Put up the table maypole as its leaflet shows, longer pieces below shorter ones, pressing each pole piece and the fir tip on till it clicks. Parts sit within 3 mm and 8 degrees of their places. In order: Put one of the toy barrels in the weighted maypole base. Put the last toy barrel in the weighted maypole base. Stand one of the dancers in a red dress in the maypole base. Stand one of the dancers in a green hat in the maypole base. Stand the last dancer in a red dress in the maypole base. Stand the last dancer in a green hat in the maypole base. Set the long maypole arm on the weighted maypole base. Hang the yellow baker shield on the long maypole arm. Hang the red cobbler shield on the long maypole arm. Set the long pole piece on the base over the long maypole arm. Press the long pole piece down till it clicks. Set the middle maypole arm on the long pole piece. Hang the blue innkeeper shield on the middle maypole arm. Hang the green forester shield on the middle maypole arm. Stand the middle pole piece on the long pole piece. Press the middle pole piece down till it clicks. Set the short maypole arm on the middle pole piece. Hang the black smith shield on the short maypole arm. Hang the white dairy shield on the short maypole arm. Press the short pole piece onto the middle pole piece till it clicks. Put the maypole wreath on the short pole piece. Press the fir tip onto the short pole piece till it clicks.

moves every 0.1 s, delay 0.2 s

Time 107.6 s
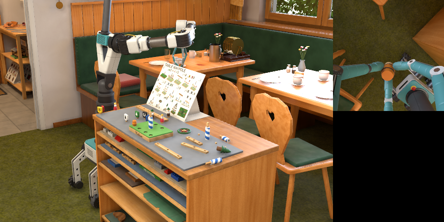C519 R516675999500600500432500427019t500484698i513508699m485509699e515611925

Ri484493494 B425505494
B426505494
B427505494
B428505494
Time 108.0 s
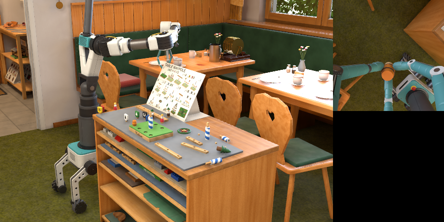C519 R489675993500600500430500428020t500484698i513508699m485509699e486611905

B428505495
B430505495
B432505495
B434505495
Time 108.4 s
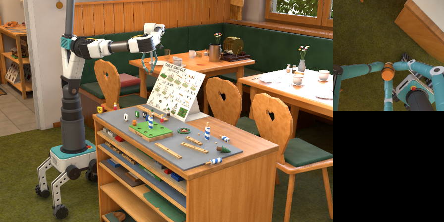C519 R463675974500600500429500429020t500484698i513508699m485509699e458611886

B436505495
B438504495
B441504495
B444504496
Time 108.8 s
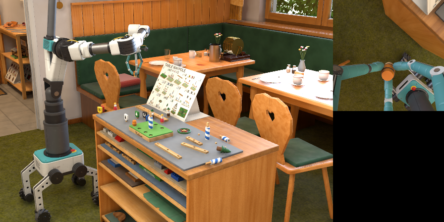C519 R439675958500600500428500430020t500484698i513508699m485509699e433611870

B448504496
B451503496
B455503496
B458503497
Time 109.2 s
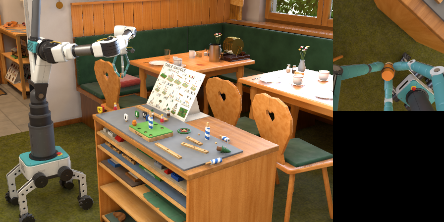C519 R419675945500600500427500431020t500484698i513508699m485509699e412611856

B462503497
B466502497
B471502498
B475502498
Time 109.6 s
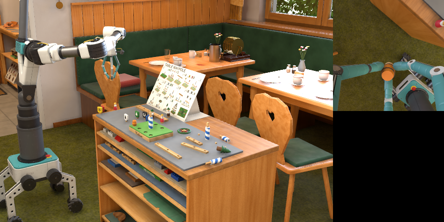C519 R404675935500600500427500432020t500484698i513508699m485509699e396611847

B479501498
B483501499
B488501499
B493501499
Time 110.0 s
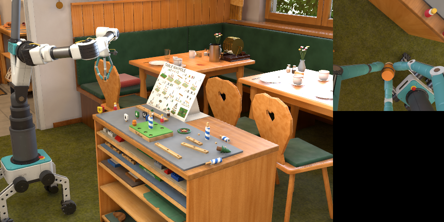C519 R396675930500600500426500432020t500484698i513508699m485509699e388611842

hold
hold
hold
B499499500
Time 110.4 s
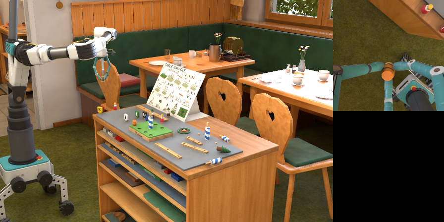C519 R394675929500600500426500433020t500484698i513508699m485509699e386611841

B498494501
B497488503
B496481504
B495475505
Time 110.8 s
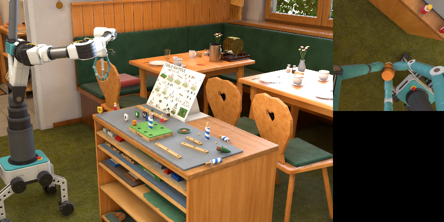C519 R394675927500600500427500432020t500484698i513508699m485509699e387611838

B493469506
B492463508
B490458509
B489454509
